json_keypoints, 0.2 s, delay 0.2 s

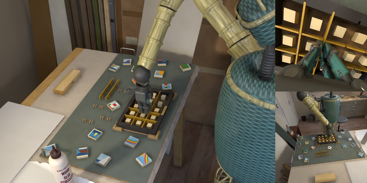R 584 -131 971, 0 0 -100, 2 -100 0, 8. Base. Camera 86 961 2073, 34 -70 -63, -92 -38 -8
{"arm": {"points": [583.0, -131.3, 1091.1, 583.3, -117.4, 971.1, 583.8, -145.4, 971.1]}, "base": [0.0, 0.0, 0.000]}

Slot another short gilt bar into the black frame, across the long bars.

{"arm": {"points": [585.0, -132.5, 1116.5, 584.9, -111.5, 996.5, 586.2, -153.5, 996.5]}, "base": [0.1, 0.0, 0.000]}
